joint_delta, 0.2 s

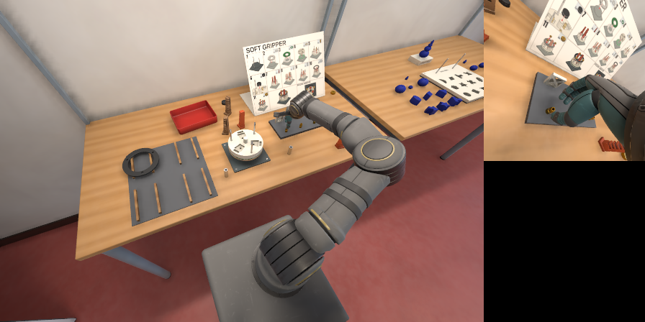R joints 80 65 71 89 -90 43 45, 533 -299 59, 0 0 -100, 87 -49 0, 27, tips 12 19 104, 18 59 105, 3 59 105. Torso joints 524. Base. Camera 7 130 663, 55 -22 -80, -38 -93 0

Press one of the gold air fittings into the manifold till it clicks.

R488515469502469475530495t500505499i500497500m500498500 B500500500
